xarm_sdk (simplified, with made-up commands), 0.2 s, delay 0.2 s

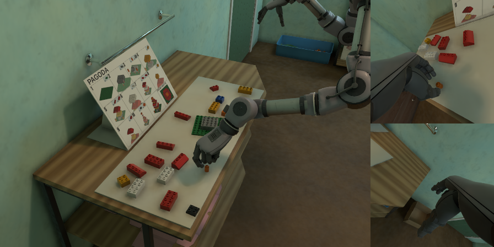R 401 -303 993, 1 -10 -100, 100 1 1, 96, tips 15 -12 123, 26 105 124, 5 106 125, -16 106 122, -40 102 103. L 379 604 815, 0 0 -100, -71 -70 0, 31, tips 15 -24 125, 23 -70 125, 5 -70 126, -11 -40 66, -27 -38 59. Base. Camera 96 1397 1583, 34 -73 -59, -91 -42 0
right.set_servo_cartesian([400.9, -303.2, 992.5, 179.6, 5.6, 90.6])
right.set_gripper_position(850)
right.move_thumb(15.0, -12.1, 123.0)
right.move_index(25.9, 105.5, 124.4)
right.move_middle(5.0, 106.4, 125.3)
right.move_ring(-16.1, 106.2, 121.7)
right.move_little(-39.7, 102.0, 103.2)
left.set_servo_cartesian([379.4, 603.8, 814.5, -179.9, -0.3, -45.3])
left.set_gripper_position(278)
left.move_thumb(15.2, -23.7, 124.5)
left.move_index(22.5, -70.0, 125.1)
left.move_middle(5.0, -70.3, 125.6)
left.move_ring(-11.3, -39.9, 65.9)
left.move_little(-27.1, -37.6, 59.2)
base.move(0.0, 0.0, 0.0)

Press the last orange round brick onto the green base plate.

right.move_thumb(15.0, -12.0, 123.1)
right.move_index(25.9, 105.4, 124.4)
right.move_middle(5.0, 106.3, 125.3)
right.move_ring(-16.1, 106.2, 121.8)
left.set_servo_cartesian([379.2, 602.1, 795.3, -179.9, -0.3, -45.3])
left.set_gripper_position(140)
left.move_thumb(15.3, -33.1, 124.5)
left.move_index(21.5, -62.2, 125.1)
left.move_middle(5.0, -60.8, 125.6)
left.move_ring(-11.4, -39.8, 65.9)
left.move_little(-27.5, -38.1, 59.1)
